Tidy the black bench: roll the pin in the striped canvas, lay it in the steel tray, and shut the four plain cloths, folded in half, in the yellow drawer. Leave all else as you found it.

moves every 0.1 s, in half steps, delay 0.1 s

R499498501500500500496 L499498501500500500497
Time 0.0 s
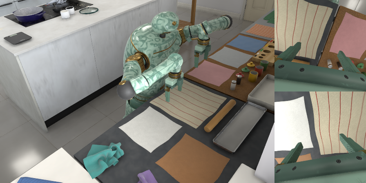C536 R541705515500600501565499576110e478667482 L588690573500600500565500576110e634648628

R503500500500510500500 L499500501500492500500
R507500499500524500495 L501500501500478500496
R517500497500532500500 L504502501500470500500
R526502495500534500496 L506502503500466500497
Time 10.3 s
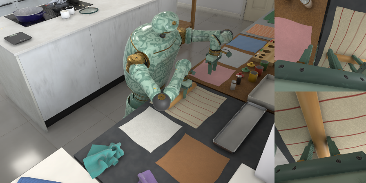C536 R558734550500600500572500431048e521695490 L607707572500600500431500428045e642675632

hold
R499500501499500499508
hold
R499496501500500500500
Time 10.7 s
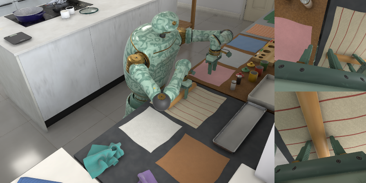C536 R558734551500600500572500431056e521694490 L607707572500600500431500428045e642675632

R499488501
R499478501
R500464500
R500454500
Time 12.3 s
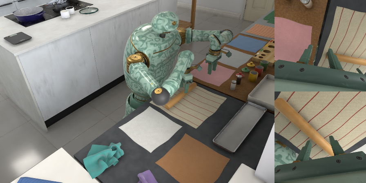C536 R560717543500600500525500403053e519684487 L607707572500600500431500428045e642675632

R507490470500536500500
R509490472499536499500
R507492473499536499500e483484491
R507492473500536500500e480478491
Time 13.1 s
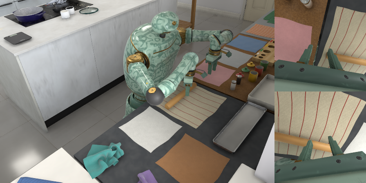C536 R563714531500600501470500404047e512680484 L607707572500600500431500428045e642675632

R504496482499536499500
R502496487500536500500e496492499
R503498492500536500500e496492499
R503498494500534500500
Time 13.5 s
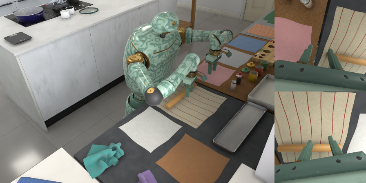C536 R565713528500600500446500416047e511680484 L607707572500600500431500428045e642675632

R500498497500522500500
hold
hold
hold
B499500500
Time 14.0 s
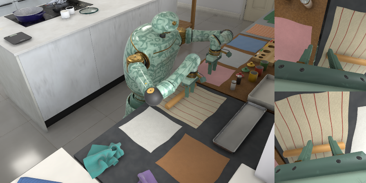C536 R565713527500600501435500424047e510680484 L607707572500600500431500428045e642675632

B493498499
B480495496
R494496503499500499500 B466491493
B454488491
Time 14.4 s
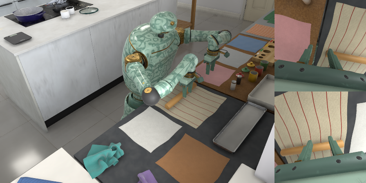C536 R560714529499600501435500424047e506680485 L602707574499600500430500429045e638675633

B447485491
B443485489
B442486488
B446487489
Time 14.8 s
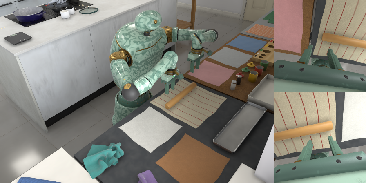C536 R534713537500600500432500426047e482680495 L578707581500600500428500431045e618675639

B454489491
B465491493
B479494495
hold
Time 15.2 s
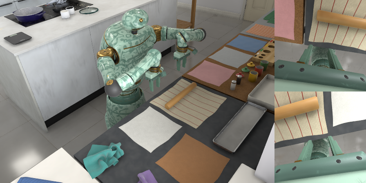C536 R515713545500600500431500428047e460680505 L560707588500600500426500432045e600675645

hold
hold
R499498501
hold
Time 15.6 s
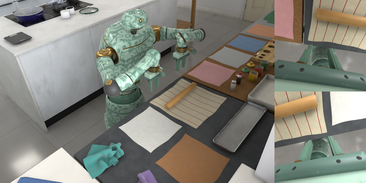C536 R515713545500600500430500428047e457680506 L560707588500600500426500433045e598675645

hold
R501506501 L500508503500498500500
R501514501 L501520507
R503526503 L504536510500496500500
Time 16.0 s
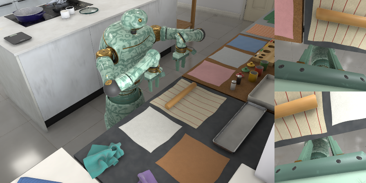C536 R515714545500600500430500428047e457680506 L559708588500600500427500432045e598675645

R504536504 L506548511
R506544506 L506558514500496500500
R504548504 L505564517500496500500
R506548503 L507564516499496499500
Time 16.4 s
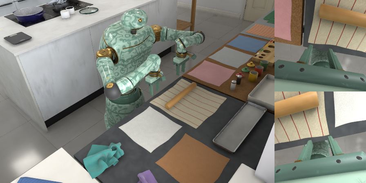C536 R516722546500600500430500428047e458685506 L561719591500600500429500430045e599682649

R506546503 L506560514
R504540504500498500500 L504550510500496500500
R503532503 L501540507
R500524500 L501528504500498500500
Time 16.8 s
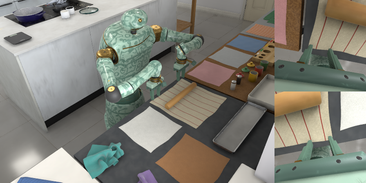C536 R517732546500600500431500428047e458691507 L562732593500600500431500428045e600690654

R499518501 L500520503
R499514501 L499514501
R499512501 L499512501
R500510500 L499510501
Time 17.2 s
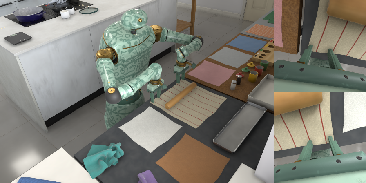C536 R517736547500600500431500428047e457694507 L562736593500600500431500428045e599693655

R500506500 L500506500
R500504500500500500497
hold
hold
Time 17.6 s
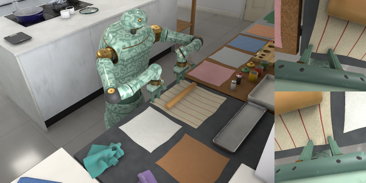C536 R517737547500600500431500428044e457695507 L562737593500600500431500428045e599694655

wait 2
R501504501499500501490 L497504497500500500490
R504504504499500501490 L494504494500500500490
R506504506500500500495 L493504493500500500490
R506504506500500500490 L494504494500500500490
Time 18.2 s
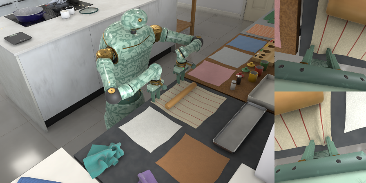C536 R518737547500600500431500428034e458695508 L562737593500600500431500428035e599694654

R506504506 L494504494
R504504507499500501490 L493504496500500500490
R504504507500500500490 L493504496500500500490
R504504507500500500497 L494504494500500500495
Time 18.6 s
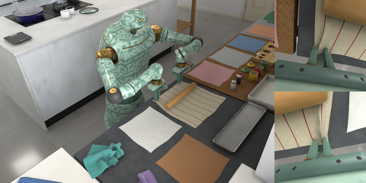C536 R519737548500600500431500428015e459695508 L560737592500600500431500428017e599694653

R506504506 L494504494
R504504504500500500494 L496504496500500500494
R506504506500500500494 L494504494500500500494
R506504509 L494506494
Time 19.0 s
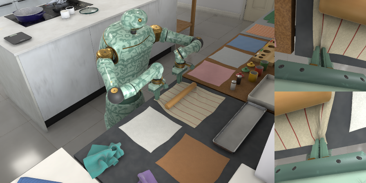C536 R520737549500600500431500428003e461695508 L559737590500600499431500428007e598694651

L496506496
R501502501 L497504500
R501496499 L499498499
R501488499 L501490499
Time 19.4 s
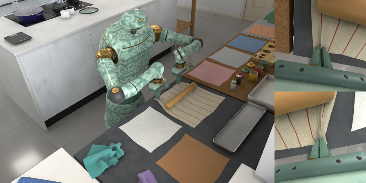C536 R521737550500600500431500428002e462695509 L558737590500600499431500428007e598694650

R501476499 L503478497
R503468497 L503472497
R503472497 L501472499500500500495
R501480499 L501478499
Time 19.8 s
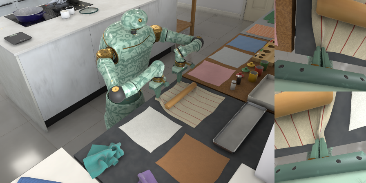C536 R521733550500600500431500428002e463692508 L559733589500600499431500428003e598692649

R500488500
L500494500
L499498501
hold
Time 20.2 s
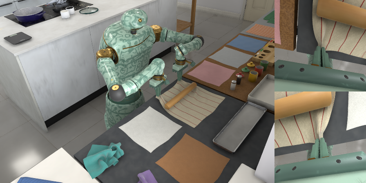C536 R522730549500600500431500428002e463690508 L559730589500600500431500428002e598690649

hold
hold
R501494499501500501500 L501494499503500503500
R506486494504500504500 L506486494504500504500
R510478490504500504500 L511478489504500504500e499492490
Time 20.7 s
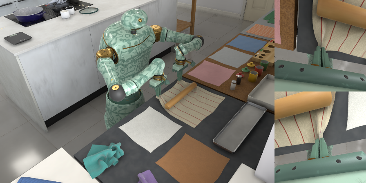C536 R522729549500600501431500428002e463690508 L559729589499600500431500428002e598690648

R514472486504500504500 L516472487504500504500
R517470483504500504500 L519472485504500504500
R519474482504500504500 L519474482504500504500
R520478480506500506500 L520476480504500504500
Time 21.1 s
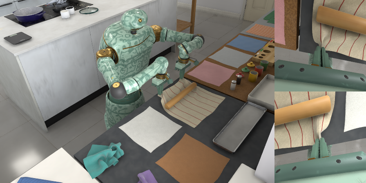C536 R525724546496600504431500428002e465686508 L563724586496600504431500428002e598686646

R523480478507500507500 L521480479506500506500
R524482476507500507500 L524482476507500507500
R527482473507500507500 L527484473508500509500
R526486475507500507500 L529486475507500507500
